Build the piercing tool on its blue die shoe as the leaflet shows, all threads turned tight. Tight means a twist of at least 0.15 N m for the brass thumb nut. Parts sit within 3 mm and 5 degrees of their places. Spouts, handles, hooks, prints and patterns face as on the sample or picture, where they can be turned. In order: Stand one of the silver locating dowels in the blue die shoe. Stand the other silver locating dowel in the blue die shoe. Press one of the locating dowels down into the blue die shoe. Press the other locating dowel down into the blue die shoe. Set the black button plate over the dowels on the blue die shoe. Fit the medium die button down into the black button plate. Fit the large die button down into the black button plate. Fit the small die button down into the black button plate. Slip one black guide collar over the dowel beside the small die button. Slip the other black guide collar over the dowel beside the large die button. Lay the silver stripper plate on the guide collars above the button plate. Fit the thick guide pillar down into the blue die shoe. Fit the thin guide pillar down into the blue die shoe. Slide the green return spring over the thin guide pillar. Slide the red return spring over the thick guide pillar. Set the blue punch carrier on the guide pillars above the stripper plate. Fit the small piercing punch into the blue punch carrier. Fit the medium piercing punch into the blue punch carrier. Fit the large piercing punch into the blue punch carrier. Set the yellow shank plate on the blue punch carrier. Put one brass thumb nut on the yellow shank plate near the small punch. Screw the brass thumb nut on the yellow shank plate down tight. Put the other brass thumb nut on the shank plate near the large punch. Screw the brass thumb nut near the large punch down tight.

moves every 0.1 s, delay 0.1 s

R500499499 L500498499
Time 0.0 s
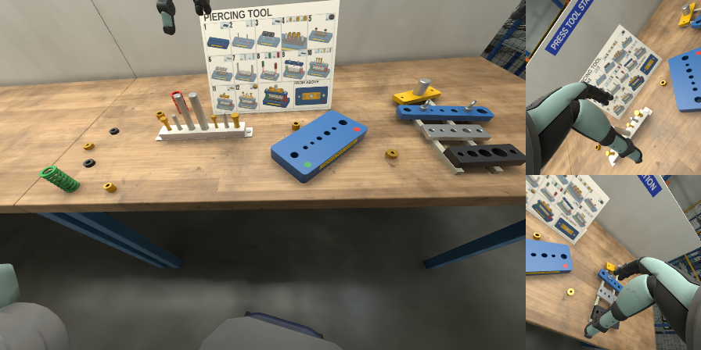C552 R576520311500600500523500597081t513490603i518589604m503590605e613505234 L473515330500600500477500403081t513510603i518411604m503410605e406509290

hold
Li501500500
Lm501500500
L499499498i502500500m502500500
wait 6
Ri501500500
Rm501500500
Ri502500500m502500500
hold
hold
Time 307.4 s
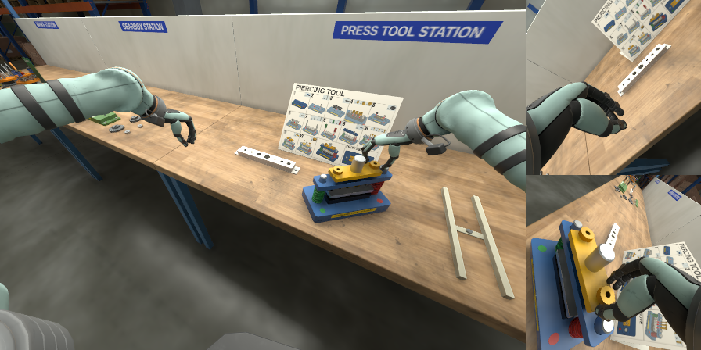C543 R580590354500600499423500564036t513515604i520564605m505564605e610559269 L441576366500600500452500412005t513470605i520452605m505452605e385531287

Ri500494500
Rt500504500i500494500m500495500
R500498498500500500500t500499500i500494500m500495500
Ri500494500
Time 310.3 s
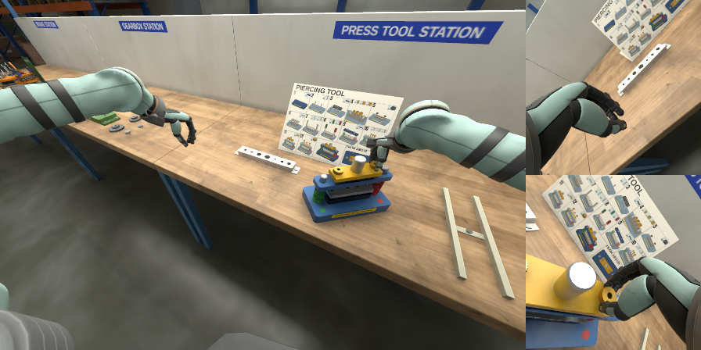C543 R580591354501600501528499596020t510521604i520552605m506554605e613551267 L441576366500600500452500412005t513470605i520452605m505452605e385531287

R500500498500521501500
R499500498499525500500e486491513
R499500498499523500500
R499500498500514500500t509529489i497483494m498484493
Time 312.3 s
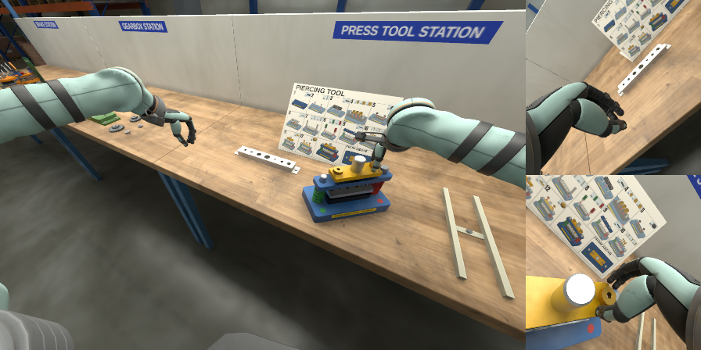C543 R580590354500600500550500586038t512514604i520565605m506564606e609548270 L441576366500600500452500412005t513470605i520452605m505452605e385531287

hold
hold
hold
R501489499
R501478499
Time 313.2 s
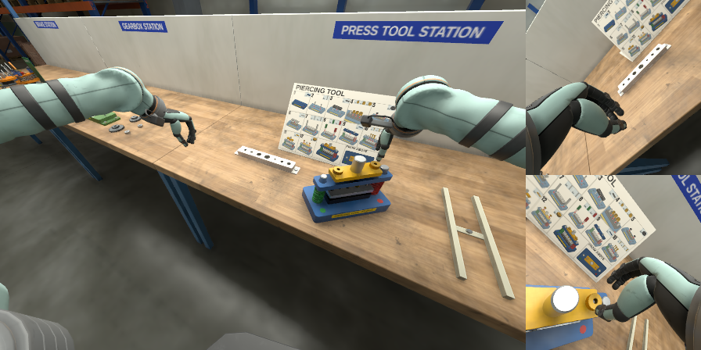C543 R580579354500600500550500586037t512515604i520564605m506564606e609543270 L441576366500600500452500412005t513470605i520452605m505452605e385531287

R519466498t500493500i500506500m500507499
R530470497m500506500
R538477496
R543482495
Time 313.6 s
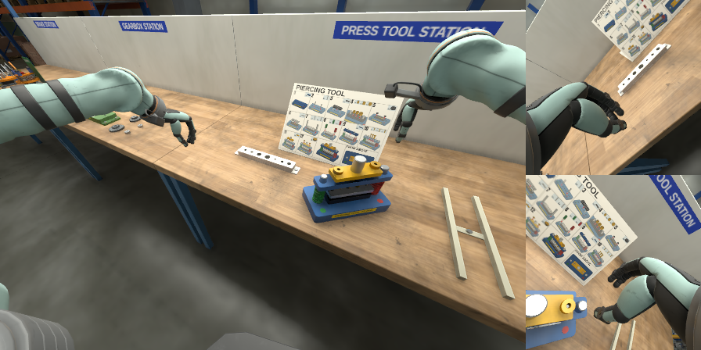C543 R588564353500600500550500586047t512510604i520569605m506569605e610536267 L441576366500600500452500412005t513470605i520452605m505452605e386531287

R541485495
R535488496
R526491497
R517494498
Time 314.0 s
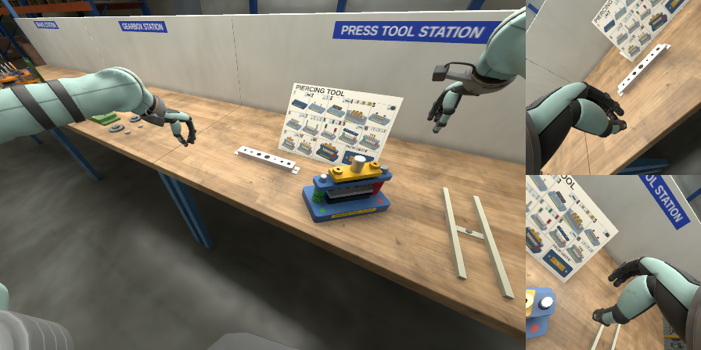C543 R605557352500600500550500587050t512508604i520570605m506570605e614535263 L441576366500600500452500412005t513470605i520452605m505452605e385531287

R509496498
hold
hold
hold
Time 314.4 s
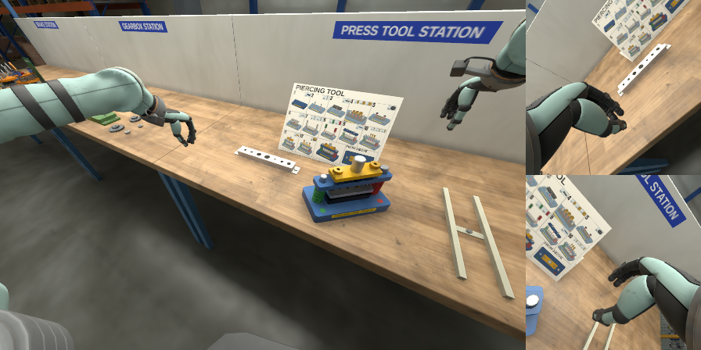C543 R610556352500600500550500586050t512508604i520570605m506570605e614535262 L441576366500600500452500412005t513470605i520452605m505452605e385531287

hold
hold
R499498499
hold
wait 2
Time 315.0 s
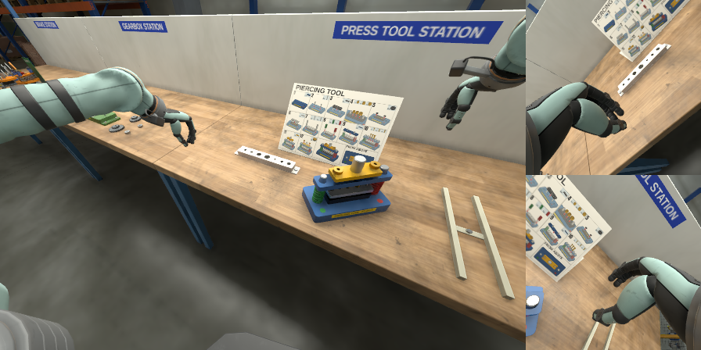C543 R610556352500600500550500586050t512508604i520570605m506570605e614535262 L441576366500600500452500412005t513470605i520452605m505452605e385531287

hold
hold
hold
hold
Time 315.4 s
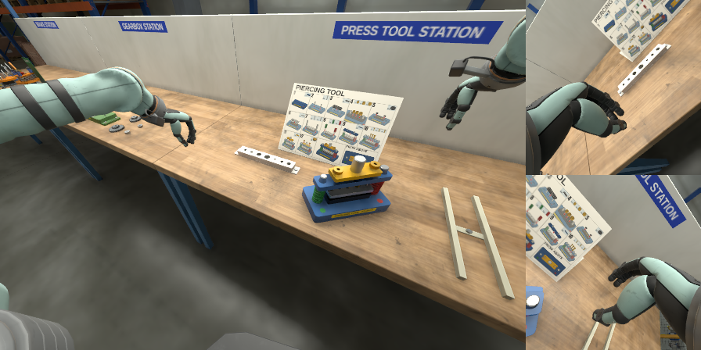C543 R610556352500600500550500586050t512508604i520570605m506570605e614535262 L441576366500600500452500412005t513470605i520452605m505452605e385531287

hold
hold
hold
hold
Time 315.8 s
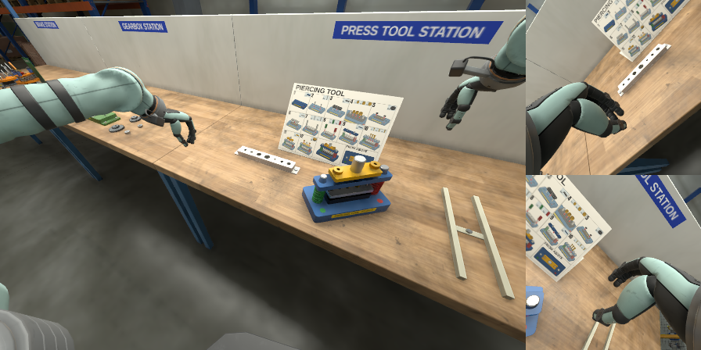C543 R610556352500600500550500586050t512508604i520570605m506570605e614535262 L441576366500600500452500412005t513470605i520452605m505452605e385531287

done
